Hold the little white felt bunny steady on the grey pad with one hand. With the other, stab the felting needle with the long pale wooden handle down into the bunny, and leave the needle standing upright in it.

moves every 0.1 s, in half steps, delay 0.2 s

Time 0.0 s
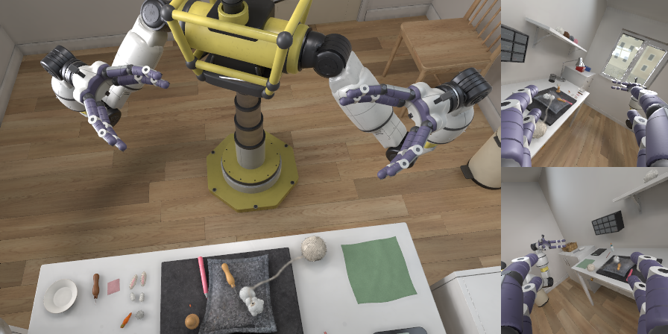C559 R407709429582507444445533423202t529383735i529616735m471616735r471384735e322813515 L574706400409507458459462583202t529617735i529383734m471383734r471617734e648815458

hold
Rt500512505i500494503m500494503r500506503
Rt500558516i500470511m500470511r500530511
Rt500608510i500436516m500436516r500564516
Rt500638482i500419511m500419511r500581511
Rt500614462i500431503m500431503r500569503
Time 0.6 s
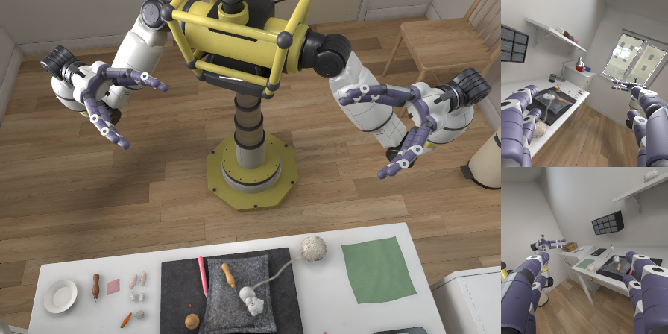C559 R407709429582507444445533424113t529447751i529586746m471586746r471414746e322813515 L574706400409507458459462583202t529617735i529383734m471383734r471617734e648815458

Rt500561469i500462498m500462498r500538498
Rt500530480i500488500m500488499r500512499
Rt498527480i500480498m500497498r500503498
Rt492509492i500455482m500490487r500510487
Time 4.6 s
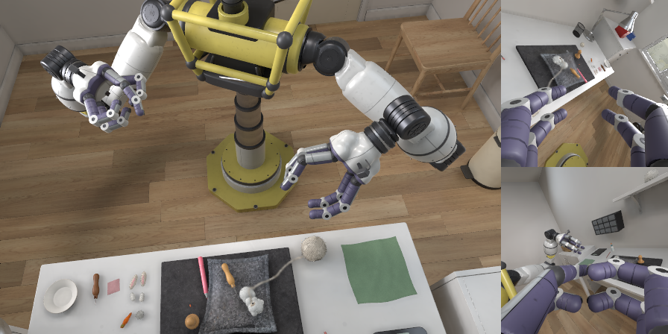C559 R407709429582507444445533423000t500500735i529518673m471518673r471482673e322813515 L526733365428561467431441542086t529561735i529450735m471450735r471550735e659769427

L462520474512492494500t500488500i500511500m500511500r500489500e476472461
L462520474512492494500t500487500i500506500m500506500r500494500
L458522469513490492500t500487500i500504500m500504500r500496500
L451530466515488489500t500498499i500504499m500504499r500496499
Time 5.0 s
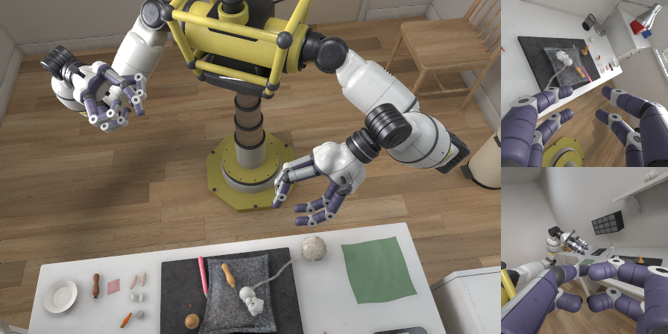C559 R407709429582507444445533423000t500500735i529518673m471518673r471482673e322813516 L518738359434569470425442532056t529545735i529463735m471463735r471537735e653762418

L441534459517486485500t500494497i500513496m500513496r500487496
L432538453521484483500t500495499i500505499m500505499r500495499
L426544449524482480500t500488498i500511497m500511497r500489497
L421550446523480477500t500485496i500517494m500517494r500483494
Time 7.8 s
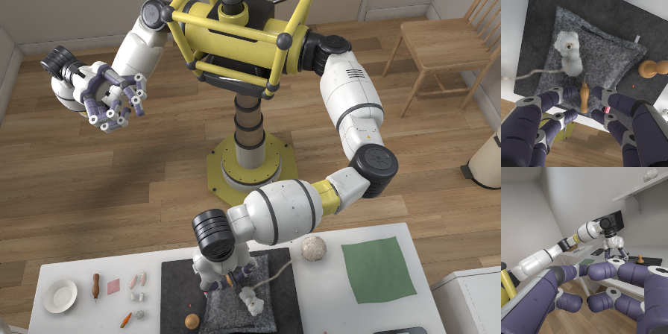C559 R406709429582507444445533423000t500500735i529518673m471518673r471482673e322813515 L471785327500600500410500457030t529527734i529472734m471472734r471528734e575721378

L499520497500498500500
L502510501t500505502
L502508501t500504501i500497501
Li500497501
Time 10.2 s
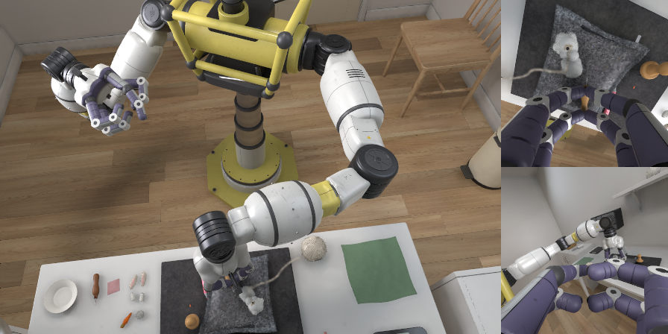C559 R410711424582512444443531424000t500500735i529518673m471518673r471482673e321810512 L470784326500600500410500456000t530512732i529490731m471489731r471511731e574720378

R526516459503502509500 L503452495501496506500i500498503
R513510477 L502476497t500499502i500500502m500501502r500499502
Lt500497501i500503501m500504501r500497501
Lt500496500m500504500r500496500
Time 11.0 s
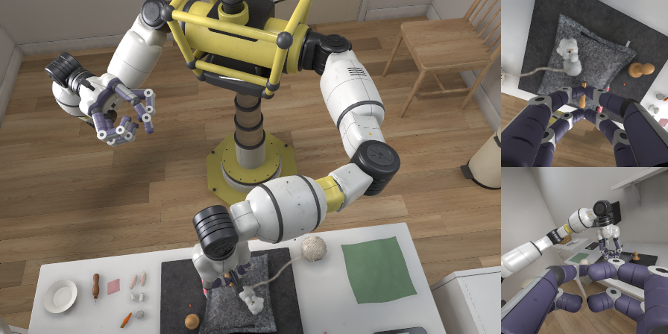C559 R414715416580518443441529425000t500500735i529518673m471518673r471482673e321806507 L470774326497600501411498455000t530511735i529489735m471489735r471511735e575717379

L500516507499506497500t500515500i500485500m500485500r500515500
L499524509499506497500t500515500i500484500m500484500r500516500
L497532508499506497500
L498538506499506497500
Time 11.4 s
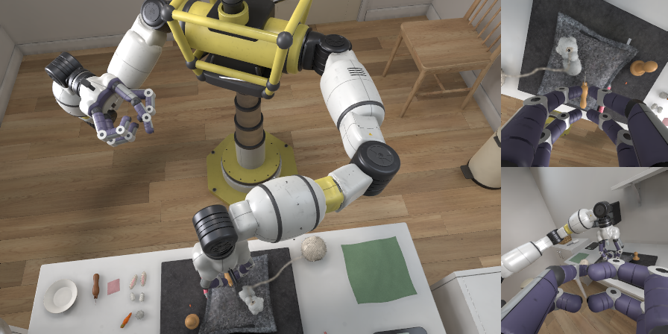C559 R414715416580518443440529425000t500500735i529518673m471518673r471482673e321806507 L470777327498600500410498457023t530525735i529477734m471476734r471523734e575718378

L499540504
L499538502501502498500
L500530500
L500522500
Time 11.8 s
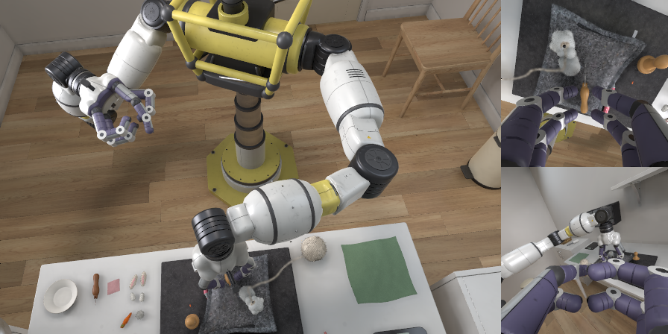C559 R414715416580518443440529425000t500500735i529518673m471518673r471482673e321806507 L470786328500600500408500460030t530528734i529472734m471472734r471528734e574722378

L500516500
L500514500
L500510500500500500500
Lt500501501i500499501
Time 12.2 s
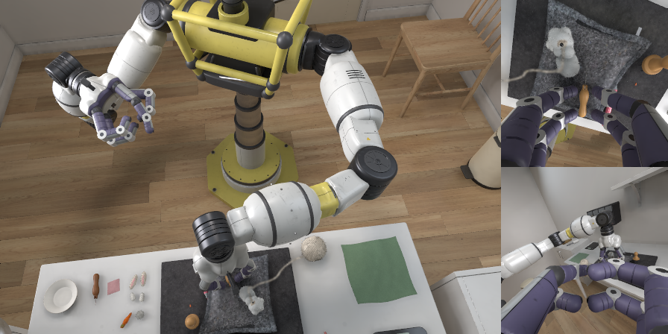C559 R414715416580518443440529425000t500500735i529518673m471518673r471482673e321806507 L470789328500600500408500460030t530528734i529472734m471472734r471528734e575723378

hold
Lt500499501i500501501m500502500r500498500
Lt500495500i500504500m500504500r500495500
L502504501t500494500i500505500m500504500
Lt500494500i500505500m500505500r500495500
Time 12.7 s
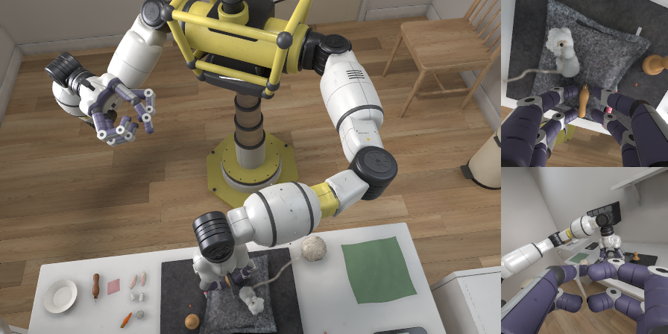C559 R414715416580518443440529425000t500500735i529518673m471518673r471482673e321806507 L470789328500600499408500460029t530527735i529473735m471473734r471527734e575723378

Lt500494500i500505500m500505500r500495500
Lt500494500i500505500m500505500r500495500
Lt500494500i500505500m500505500r500495500
Lt500499499i500500499m500500501r500495500
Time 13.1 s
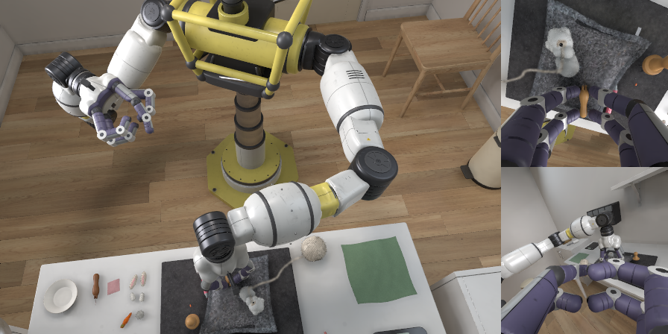C559 R414715416580518443440529425000t500500735i529518673m471518673r471482673e321806507 L470789328500600499408500460015t530520735i529479735m471479734r471520734e575723378

Lt500495498i500506497m500505498r500495498
Lt500491496i500513495m500511495r500490495
Lt500488495i500519493m500517492r500485493
Li500518493m500516493
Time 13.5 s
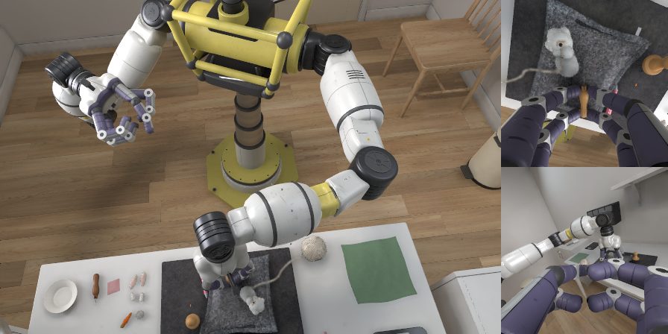C559 R414715416580518443440529425000t500500735i529518673m471518673r471482673e321806507 L470789328500600500408500460012t530517735i529480734m471480734r471518734e575724378

Li500517494m500515494
hold
hold
R502502497 L499500502
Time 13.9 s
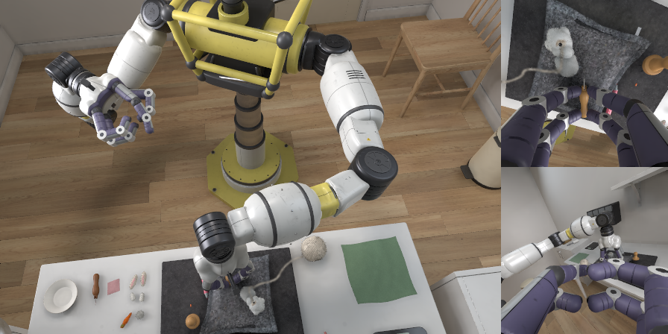C559 R414715416580518443440529425000t500500735i529518673m471518673r471482673e321806507 L470789328500600500408500460011t530517735i529481734m471481734r471517734e575724378

R506504492501500503500 L499494502
R509506484502500504500 L497486501
R513508477503500507500 L497482501i500511496m500507498r500493498
R519512469502500508500 L497476501m500507498r500493498
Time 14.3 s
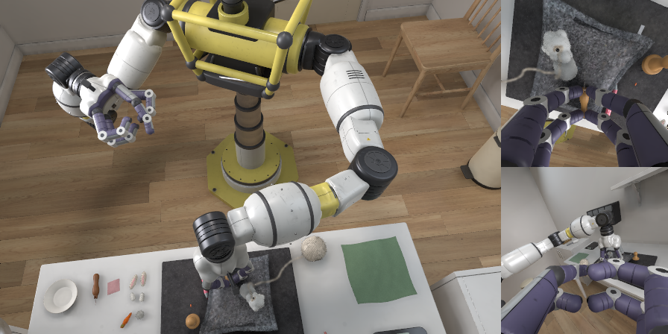C559 R415715415580519443440528425000t500500735i529518673m471518673r471482673e321805506 L470788328500600500408500460000t530512732i529487732m471488731r471511731e575723378

R523516463502500511500 L497464501t500497500i500504498m500504499r500496499
R526518455502502511500 L497452501501498506500t500496499i500506498m500505498r500495498
R531522448502502511500 L498446499502494511500t500500502i500499503m500499503r500501503
R522516464 L503464499t500500502
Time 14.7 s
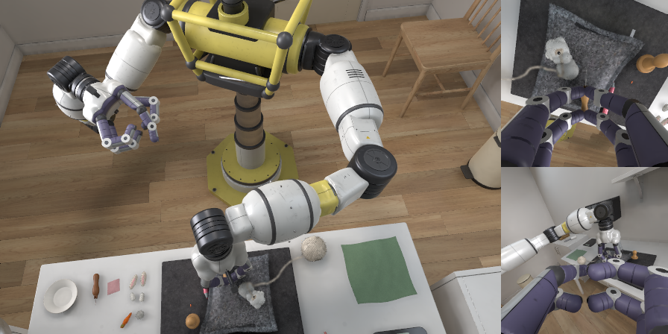C559 R419719408579526444439525425000t500500735i529518673m471518673r471482673e322801500 L469782328500600500408500460000t530511732i529489732m471489732r471510732e574720378

Lt500498501i500502501m500501502r500499502
R494500501500502500500 Lt500501500i500501500m500501500r500499500
L498502499500500500500t500496499i500506498m500505498r500494498
L501500498m500505498
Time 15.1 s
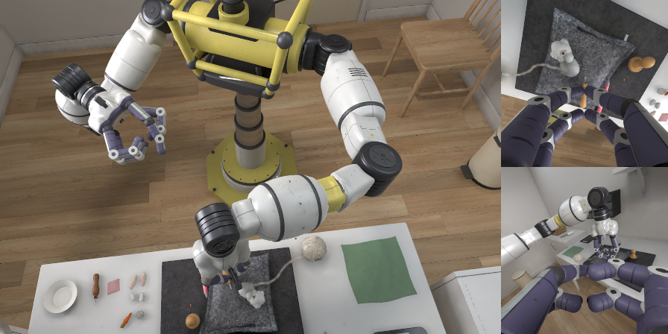C559 R422721402578529444438524426000t500500735i529518673m471518673r471482673e323799497 L469776328495600501409496458000t530511735i529488735m471487735r471512735e576718378

Lt500493497i500510496m500509496r500491496
Lt500497498i500505498m500504498r500496498
R500500500 L500500500t500497499m500504499
Lt500498499i500504498m500503499r500497499
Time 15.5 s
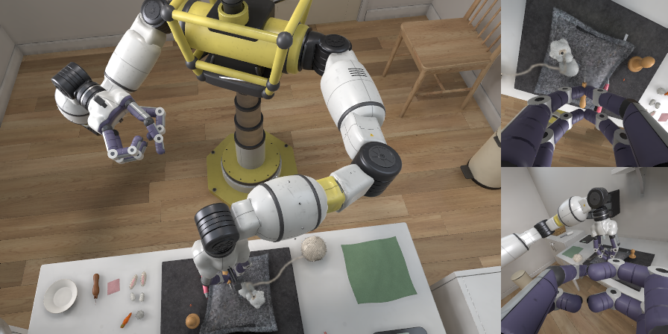C559 R422721402577529444437524426000t500500735i529518673m471518673r471482673e323799497 L469776328495600501409496458000t530511735i529489735m471488734r471510734e576718378

L498500503t500505500i500497500m500497500r500504500
L497502508499502497500t500514500i500487500m500487500r500514500
L495506514t500517500i500482500m500483500r500518500
L492510519498504496500i500486500
L493520517499504494500
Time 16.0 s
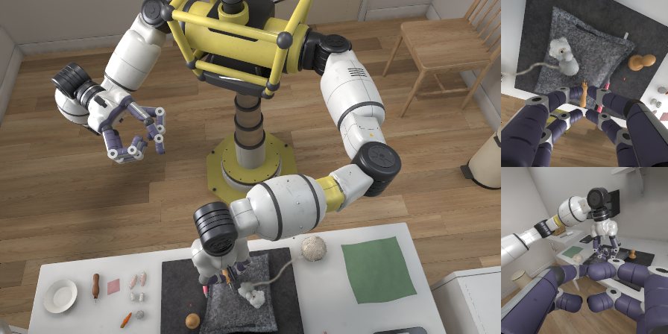C559 R422721402578529444437524426000t500500735i529518673m471518673r471482673e323799497 L468776330496600501409497459021t530524735i529478734m471477734r471522734e575718378

L493528514
L495534507501502496500
L501534503
L499528502
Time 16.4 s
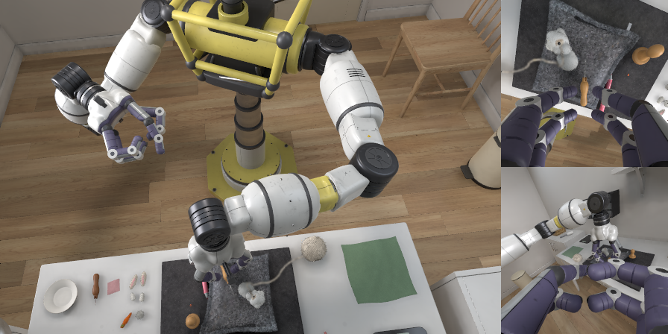C559 R423721402578529444437524426000t500500735i529518673m471518673r471482673e323799497 L467782332500600500408500461033t530529734i529471734m471471734r471529734e574720378

L500524500
L500518500
L500514500500502500500
L500510500
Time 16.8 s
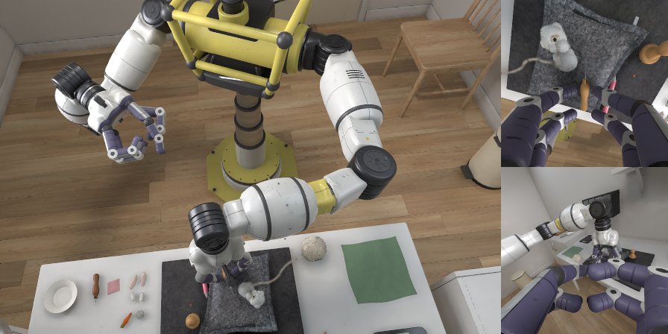C559 R422721402577529444437524426000t500500735i529518673m471518673r471482673e323799497 L467787333500600500408500461032t530529734i529471734m471471734r471529734e574723378

L500508500
hold
Lt500495500i500507501m500508500r500492500
Li500509501m500510500r500490500
